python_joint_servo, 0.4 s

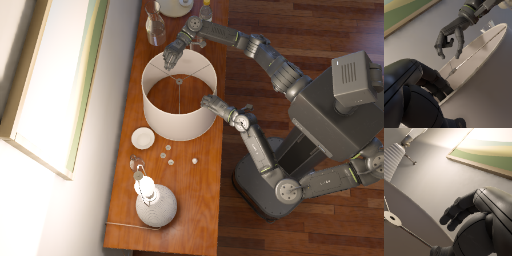R joints -36 44 70 87 124 -68 -68, 313 -608 281, 67 19 -72, 69 19 70, 28, tips 13 19 104, 20 60 105, 5 60 105, -8 34 56, -18 33 50. L joints 63 -19 -90 88 22 -37 45, 288 -383 249, 10 -54 -84, -15 82 -55, 30, tips 13 -19 104, 17 -61 105, 3 -61 105, -11 -60 102, -23 -61 92. Torso joints 845. Camera 743 23 1554, -24 -27 -93, -76 65 1
right.servo_j([-0.635, 0.763, 1.221, 1.522, 2.166, -1.186, -1.181])
right.gripper.move(0.028)
right.move_thumb(0.013, 0.019, 0.104)
right.move_index(0.020, 0.060, 0.105)
right.move_middle(0.005, 0.060, 0.105)
right.move_ring(-0.008, 0.034, 0.056)
right.move_little(-0.018, 0.033, 0.050)
left.servo_j([1.106, -0.332, -1.573, 1.543, 0.380, -0.654, 0.793])
left.gripper.move(0.030)
left.move_thumb(0.013, -0.019, 0.104)
left.move_index(0.017, -0.061, 0.105)
left.move_middle(0.003, -0.061, 0.105)
left.move_ring(-0.011, -0.060, 0.102)
left.move_little(-0.023, -0.061, 0.092)
torso.move(0.845)

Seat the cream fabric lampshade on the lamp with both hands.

right.servo_j([-0.622, 0.756, 1.201, 1.514, 2.161, -1.183, -1.198])
right.gripper.move(0.029)
right.move_thumb(0.013, 0.018, 0.104)
right.move_little(-0.018, 0.032, 0.050)
left.servo_j([1.081, -0.329, -1.586, 1.528, 0.359, -0.636, 0.791])
left.gripper.move(0.015)
left.move_thumb(0.013, -0.028, 0.103)
left.move_index(0.017, -0.052, 0.105)
left.move_middle(0.003, -0.054, 0.105)
left.move_ring(-0.011, -0.052, 0.102)
left.move_little(-0.023, -0.057, 0.092)
